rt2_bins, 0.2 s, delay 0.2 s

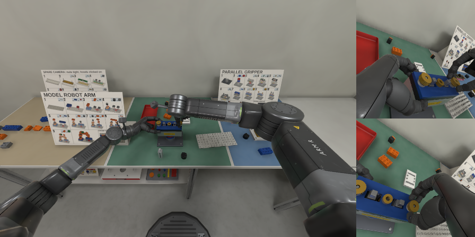R 527 -7 988, -1 0 -100, 97 -23 0, 23, tips 13 25 125, 24 63 126, 7 65 125, -10 40 58, -22 40 53. L 527 105 954, 0 -94 -34, -100 1 0, 53, tips 15 -13 124, 24 -81 125, 6 -81 125, -10 -43 56, -22 -42 51. Base. Head 0 45. Camera 75 2 1471, 71 0 -71, 0 -100 0

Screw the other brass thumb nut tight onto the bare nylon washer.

0 128 128 128 128 127 137 242 128 133 127 127 128 127 128 126 127 128 128 127 128 128 127 128 128 128 128 128 128 154 128 128 128 128 128 128 128 128 128 128 128 128 128 128 128 128 128 128 128 128
